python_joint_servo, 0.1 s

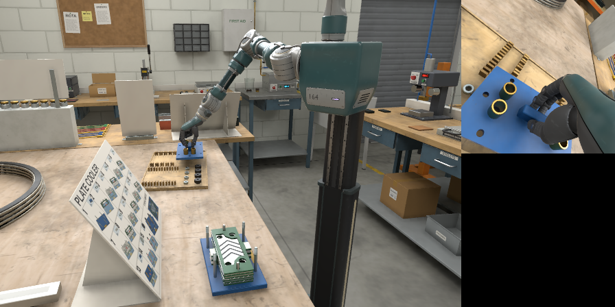R joints 65 124 -122 99 -2 -4 107, 132 -650 88, 0 -1 -100, 76 -65 1, 10, tips 15 35 124, 23 60 126, 6 61 125, -10 42 56, -22 41 51. Torso joints 876. Base. Camera 1042 529 545, -67 -67 -32, -71 71 0
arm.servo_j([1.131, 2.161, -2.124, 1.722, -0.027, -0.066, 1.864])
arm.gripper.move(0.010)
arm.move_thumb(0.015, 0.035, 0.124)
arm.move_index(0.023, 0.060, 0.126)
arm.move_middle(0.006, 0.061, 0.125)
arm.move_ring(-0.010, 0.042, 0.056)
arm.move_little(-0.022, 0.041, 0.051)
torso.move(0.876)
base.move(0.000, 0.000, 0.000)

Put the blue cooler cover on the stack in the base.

arm.servo_j([1.018, 2.127, -2.013, 1.882, 0.028, -0.220, 1.874])
arm.gripper.move(0.000)
arm.move_thumb(0.018, 0.063, 0.112)
arm.move_index(0.021, 0.046, 0.121)
arm.move_middle(0.005, 0.049, 0.120)
arm.move_ring(-0.010, 0.043, 0.056)
arm.move_little(-0.021, 0.041, 0.051)
